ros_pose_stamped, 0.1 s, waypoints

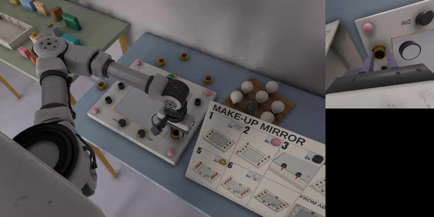R 562 -69 67, 0 -1 -100, -1 100 -1, 32. Base. Camera 243 -260 787, 44 33 -83, 53 -85 -6
pose: {position: {x: 0.5623, y: -0.0690, z: 0.0667}, orientation: {x: -0.003, y: 1.000, z: -0.003, w: 0.002}}
gripper: {position: 0.0323}
base: {forward: 0.0000, left: 0.0000, turn_left: 0.000}

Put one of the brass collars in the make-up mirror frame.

pose: {position: {x: 0.5623, y: -0.0682, z: 0.0568}, orientation: {x: -0.003, y: 1.000, z: -0.003, w: 0.003}}
gripper: {position: 0.0000}
base: {forward: 0.0002, left: 0.0000, turn_left: 0.000}
